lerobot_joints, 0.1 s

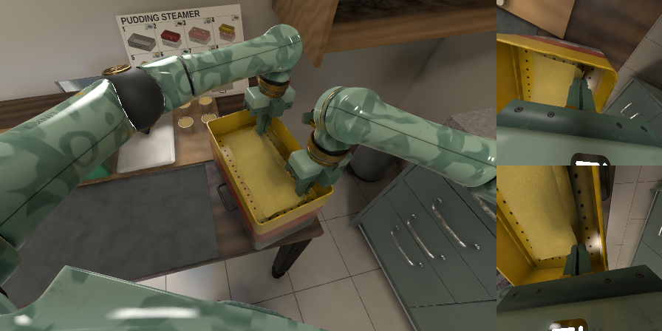R joints 75 26 -79 109 114 -112 80, 400 -52 919, -9 11 -99, 59 -80 -14, 2. L joints 83 6 -79 57 114 -121 128, 562 68 920, -9 12 -99, 60 -79 -15, 2. Torso joints 328. Base. Head 12 55. Camera 141 15 1353, 56 12 -82, 21 -98 0
{"right_j1.pos": 74.5, "right_j2.pos": 25.8, "right_j3.pos": -78.7, "right_j4.pos": 108.6, "right_j5.pos": 113.5, "right_j6.pos": -112.0, "right_j7.pos": 80.0, "right_grip.pos": 2, "left_j1.pos": 83.2, "left_j2.pos": 5.8, "left_j3.pos": -79.5, "left_j4.pos": 56.7, "left_j5.pos": 114.4, "left_j6.pos": -121.3, "left_j7.pos": 128.2, "left_grip.pos": 2, "t1.pos": 328.0, "forward.pos": 0.0, "left.pos": 0.0, "turn_left.pos": 0.0, "pan.pos": 12.1, "tilt.pos": 54.9}

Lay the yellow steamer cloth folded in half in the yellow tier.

{"right_j1.pos": 74.1, "right_j2.pos": 25.8, "right_j3.pos": -78.6, "right_j4.pos": 108.2, "right_j5.pos": 113.0, "right_j6.pos": -111.8, "right_j7.pos": 79.5, "right_grip.pos": 0, "left_j1.pos": 82.8, "left_j2.pos": 5.3, "left_j3.pos": -79.4, "left_j4.pos": 55.6, "left_j5.pos": 113.4, "left_j6.pos": -120.7, "left_j7.pos": 127.3, "left_grip.pos": 0, "t1.pos": 328.1, "forward.pos": 0.1, "left.pos": -0.2, "turn_left.pos": 0.0, "pan.pos": 12.3, "tilt.pos": 54.9}
